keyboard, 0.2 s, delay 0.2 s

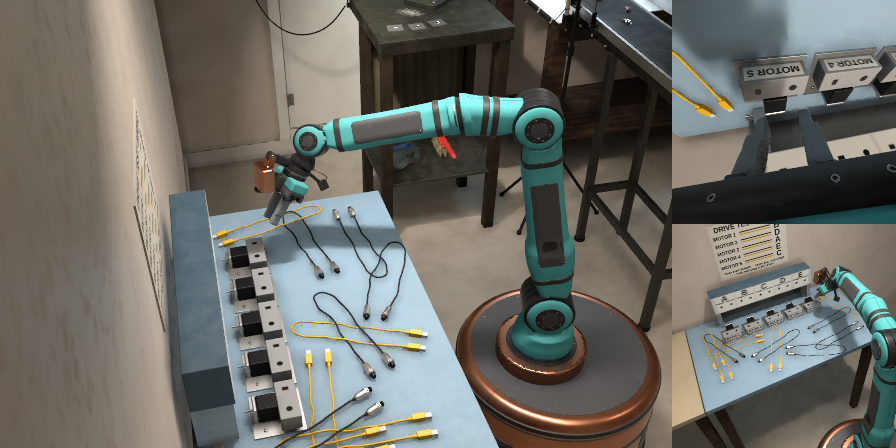R -214 1152 1611, -51 80 -33, 45 -8 -89, 32. Base. Camera 1283, -2 59 81, 100 4 0

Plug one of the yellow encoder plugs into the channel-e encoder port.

> a30 f24 w19 i1 j1
